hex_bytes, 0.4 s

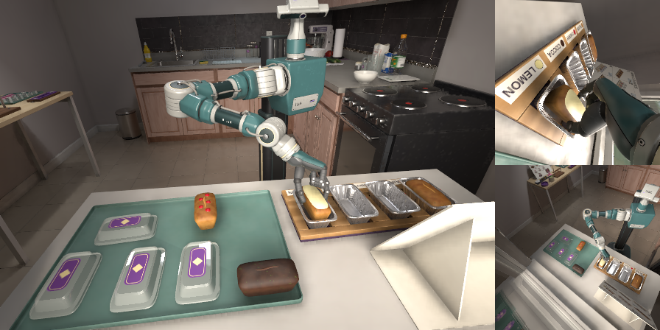R 174 439 588, 8 85 -52, 99 -1 13, 33, tips 14 14 124, 16 79 125, 6 45 63, -10 43 56, -22 41 51. Base. Camera 516, -2 49 87, 100 4 0

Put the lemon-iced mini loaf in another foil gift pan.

8247FF848800800800CFC8008008007EE7FD7FF800800800800800800800800800800800800
